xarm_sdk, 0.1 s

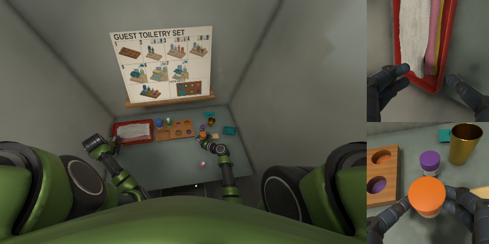R 464 -148 853, 74 4 -67, 5 -100 0, 41, tips 0 -29 145, 12 29 147, -12 28 146. L 381 442 923, 60 9 -80, -79 -12 -60, 53, tips 0 36 146, 12 -34 147, -12 -34 147. Base. Head 0 60. Camera 98 1 1711, 50 0 -87, 0 -100 0
right.set_servo_cartesian([464.1, -148.4, 853.3, -179.8, -47.9, 2.7])
right.set_gripper_position(274)
right.move_thumb(0.0, -29.3, 144.8)
right.move_index(11.5, 28.9, 146.6)
right.move_middle(-11.5, 28.2, 146.4)
left.set_servo_cartesian([380.9, 441.9, 922.9, -142.9, 0.0, -81.6])
left.set_gripper_position(358)
left.move_thumb(0.0, 35.8, 145.6)
left.move_index(11.5, -34.4, 146.7)
left.move_middle(-11.5, -34.5, 146.6)
base.move(0.0, 0.0, 0.0)
head.move(0.1, 60.2)

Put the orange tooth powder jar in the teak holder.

right.set_servo_cartesian([464.9, -148.1, 855.8, -179.8, -47.9, 2.7])
right.set_gripper_position(177)
right.move_thumb(0.0, -19.6, 142.5)
right.move_index(11.5, 20.0, 144.7)
right.move_middle(-11.5, 20.3, 144.6)
left.set_servo_cartesian([380.9, 441.8, 923.0, -142.9, 0.0, -81.6])
left.set_gripper_position(359)
left.move_thumb(0.0, 35.2, 145.6)
left.move_index(11.5, -34.0, 146.7)
left.move_middle(-11.5, -34.0, 146.7)
base.move(0.1, -0.1, 0.0)
head.move(0.2, 60.2)
